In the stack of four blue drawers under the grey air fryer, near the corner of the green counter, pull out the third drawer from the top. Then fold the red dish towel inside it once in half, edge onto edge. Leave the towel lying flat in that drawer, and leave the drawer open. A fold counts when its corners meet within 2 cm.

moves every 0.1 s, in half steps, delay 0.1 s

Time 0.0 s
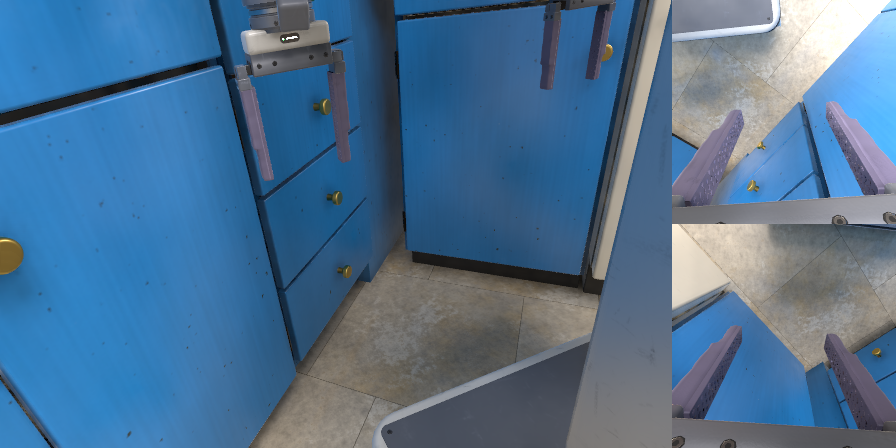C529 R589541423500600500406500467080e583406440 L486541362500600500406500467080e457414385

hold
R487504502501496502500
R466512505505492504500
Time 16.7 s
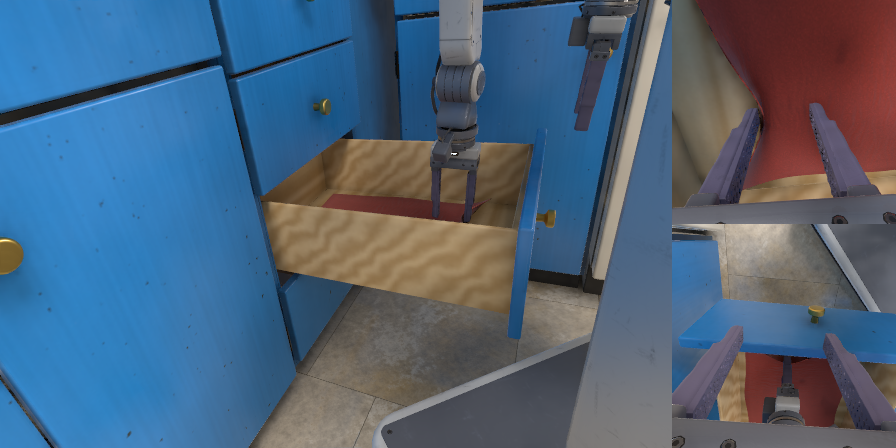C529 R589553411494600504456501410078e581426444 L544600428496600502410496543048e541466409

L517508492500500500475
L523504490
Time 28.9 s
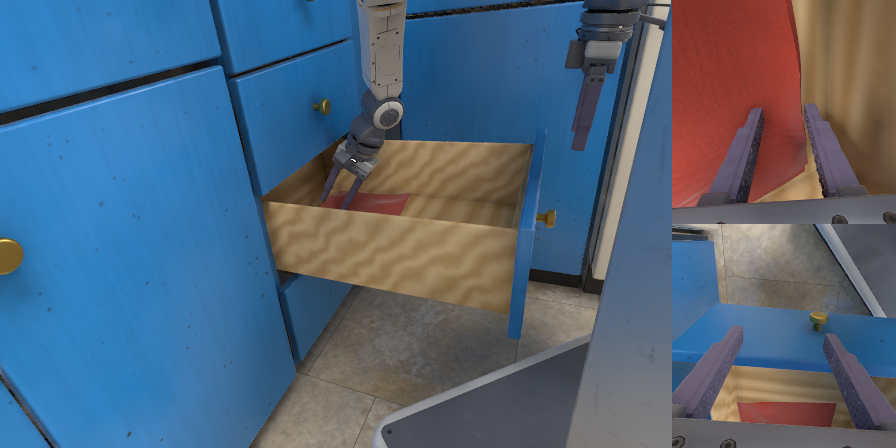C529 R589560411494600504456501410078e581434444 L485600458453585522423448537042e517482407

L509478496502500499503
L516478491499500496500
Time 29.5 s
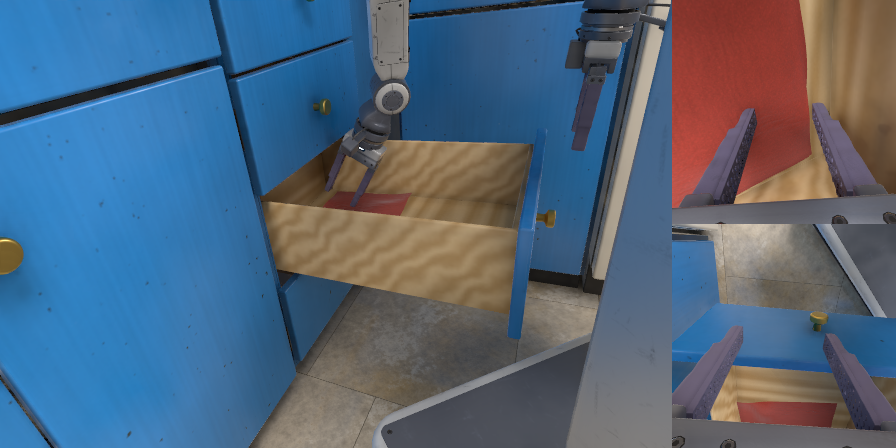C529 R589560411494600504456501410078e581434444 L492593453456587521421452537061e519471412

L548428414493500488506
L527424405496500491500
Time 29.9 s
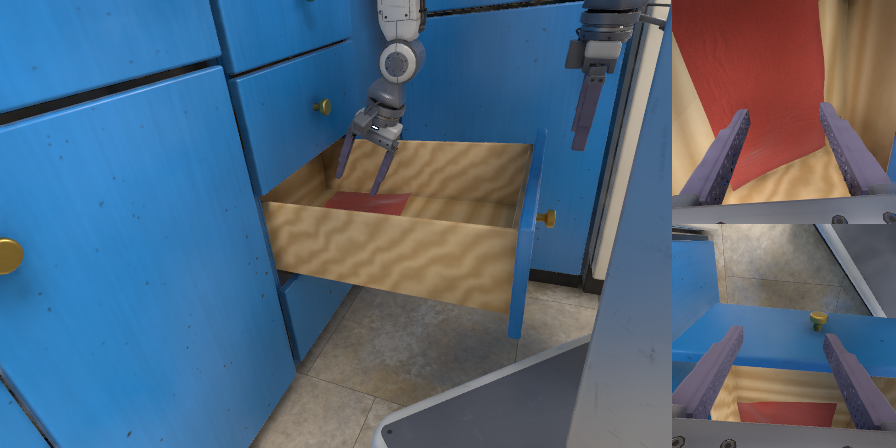C529 R589560411494600504456501410078e581434444 L500579436463591518418459539074e523448418

L500422403496500495504
L500430410496500495500
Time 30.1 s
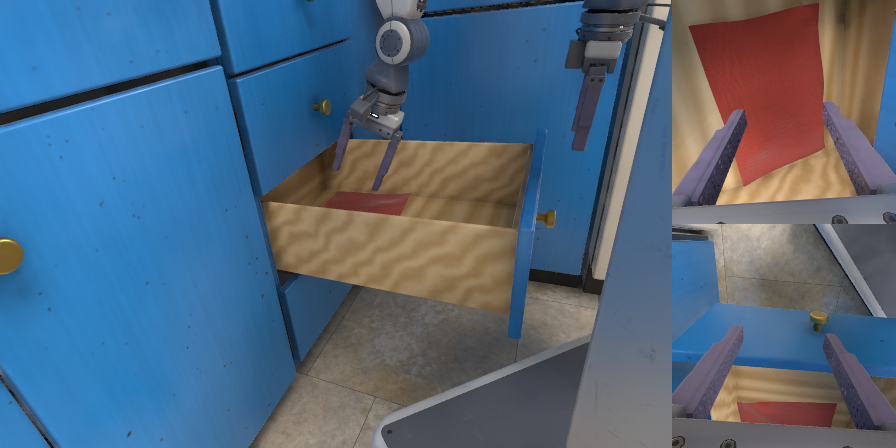C529 R589560411494600504456501410078e581434444 L500572428464592518417460540078e522440418

L500442423
L500456443498500497500
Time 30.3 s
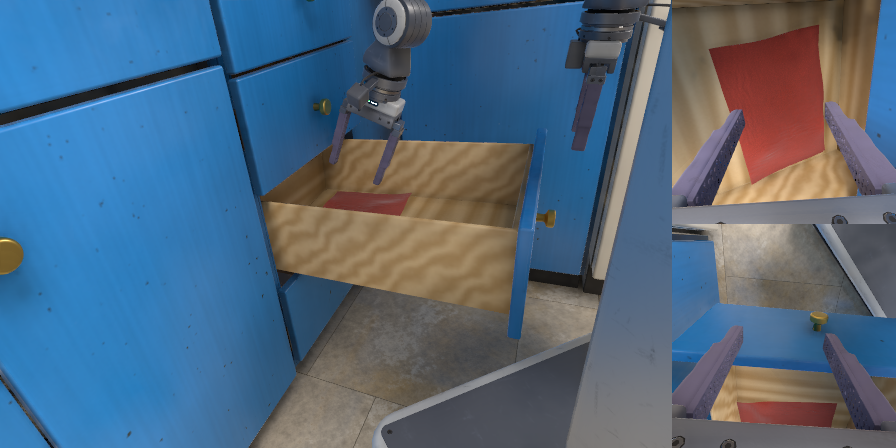C529 R589560411494600504456501410078e581434444 L500566421466592517417462540078e522434418

L498470461
hold
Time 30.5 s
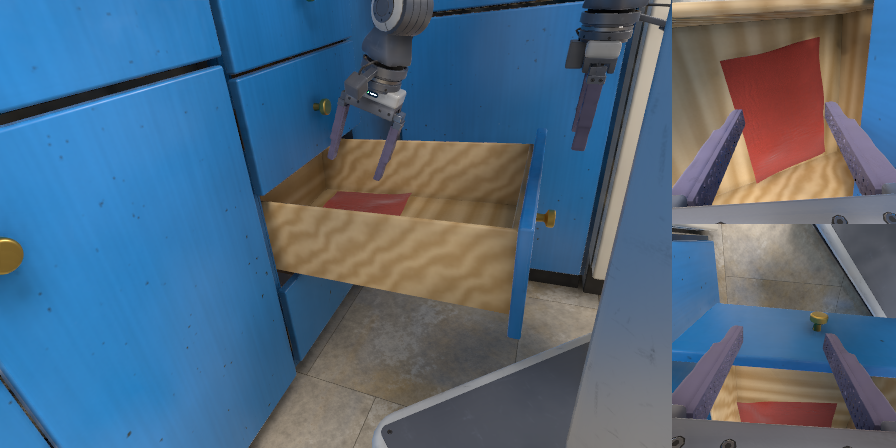C529 R589560411494600504456501410078e581434444 L499563417467593517417463540078e521431418

L500494493
hold
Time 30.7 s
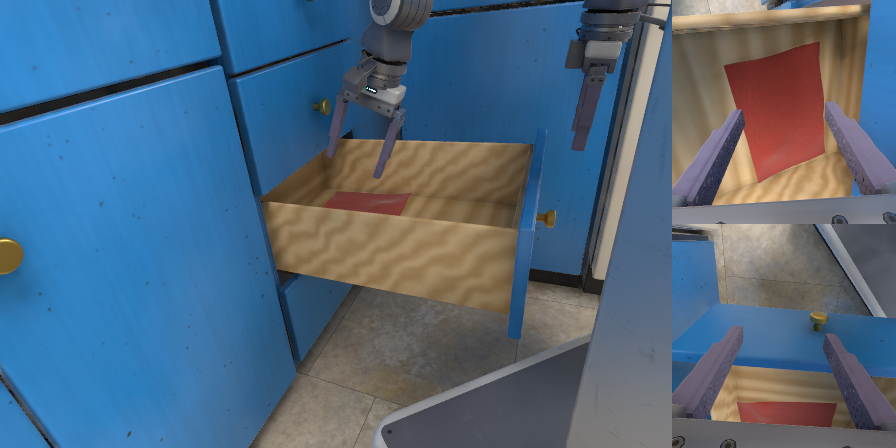C529 R589560411494600504456501410078e581434444 L499562416467593517417463540078e521431418

hold
hold
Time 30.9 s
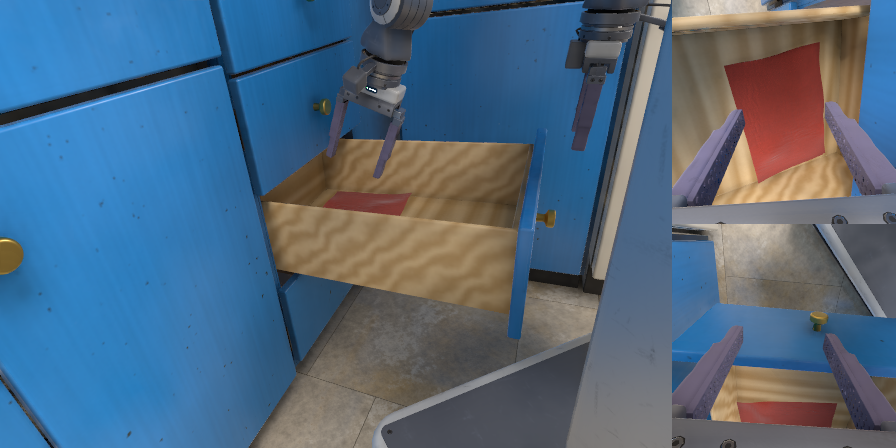C529 R589560411494600504456501410078e581434444 L499562416467593516417463540078e521431418

hold
hold
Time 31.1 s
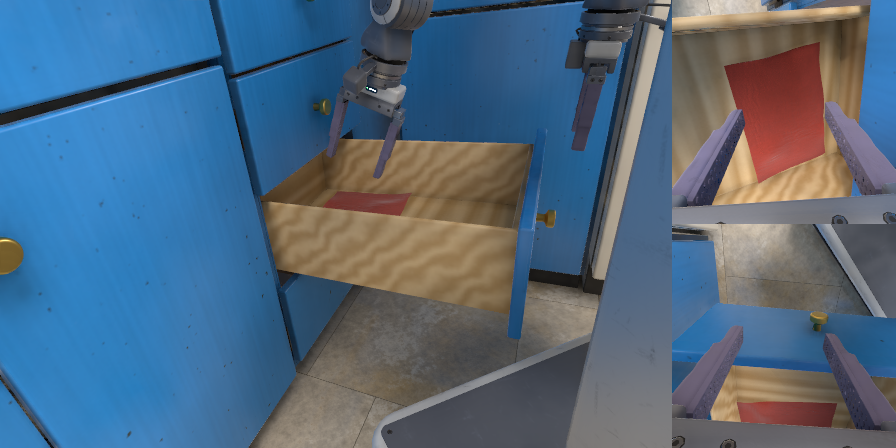C529 R589560411494600504456501410078e581434444 L499562416466593516417463540078e521431418

hold
hold
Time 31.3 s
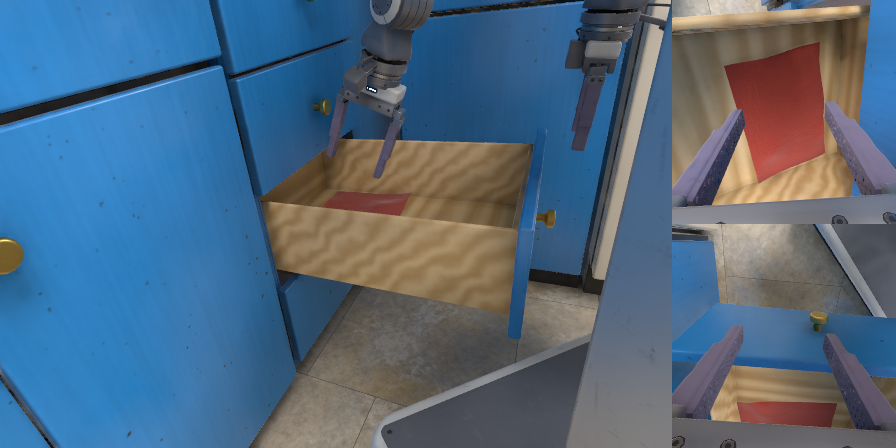C529 R589560411494600504456501410078e581434444 L499562416466593516417463540078e521431418

hold
hold
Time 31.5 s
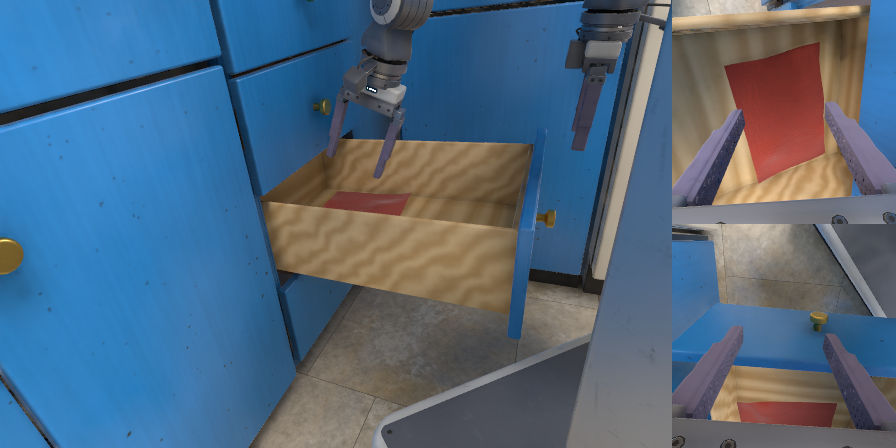C529 R589560411494600504456501410078e581434444 L499562416466593516417463540078e521431418

done
